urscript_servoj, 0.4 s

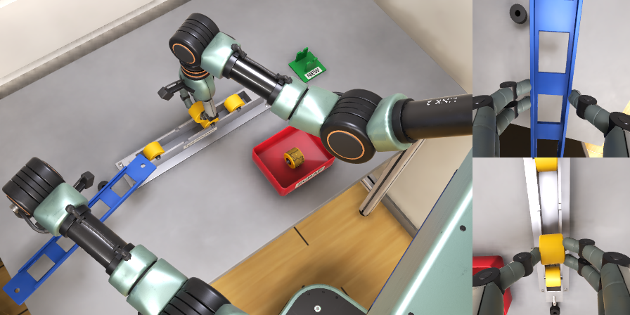R joints 37 -11 60 -9 -98 23, 604 -143 107, 0 0 -100, 95 -31 0, 23, tips 0 -19 143, 12 21 146, -12 21 146. L joints 40 -2 59 2 -98 -2, 619 211 115, 0 -5 -100, -100 5 0, 41, tips 0 28 144, 12 -30 146, -12 -30 146. Torso joints 861. Base. Camera 205 308 1127, 24 -36 -90, -80 -60 3
servoj([0.6538, -0.1876, 1.0497, -0.1485, -1.7088, 0.4073]) # right
rq_move(209) # right
set_thumb([0.000, -0.019, 0.143]) # right
set_index([0.012, 0.021, 0.146]) # right
set_middle([-0.012, 0.021, 0.146]) # right
servoj([0.6952, -0.0290, 1.0241, 0.0312, -1.7155, -0.0295]) # left
rq_move(172) # left
set_thumb([0.000, 0.028, 0.144]) # left
set_index([0.012, -0.030, 0.146]) # left
set_middle([-0.012, -0.030, 0.146]) # left
set_torso([0.861])
set_base([0.000, 0.000, 0.0000])

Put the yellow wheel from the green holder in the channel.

servoj([0.7518, -0.2552, 0.7954, -0.1798, -1.5563, 0.4821]) # right
rq_move(238) # right
set_thumb([0.000, 0.017, 0.121]) # right
set_index([0.012, -0.013, 0.129]) # right
set_middle([-0.012, -0.013, 0.129]) # right
servoj([0.6936, -0.0296, 1.0295, 0.0316, -1.7190, -0.0291]) # left
rq_move(203) # left
set_thumb([0.000, -0.011, 0.125]) # left
set_index([0.012, 0.005, 0.132]) # left
set_middle([-0.012, 0.006, 0.132]) # left
set_base([0.000, 0.000, 0.0004])
